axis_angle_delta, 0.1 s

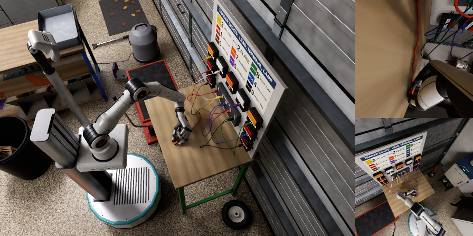R 505 85 15, -56 -66 -50, 77 -64 0, 7, tips 21 46 176, 22 89 178, 9 60 102, -14 57 89, -31 57 80. Base. Camera 557 -707 1564, -2 53 -85, 100 -5 -5

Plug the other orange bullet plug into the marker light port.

position: 0.0 0.0 -0.1; rotation: 0.65 0.30 0.70 0.1; gripper: 0.2; thumb: 0.0 0.5 0.0; index: 0.0 -0.3 0.0; middle: 0.0 0.2 0.3; ring: -0.1 0.0 0.4; little: 0.1 -0.1 0.4
base: 0.0 0.0 0.0
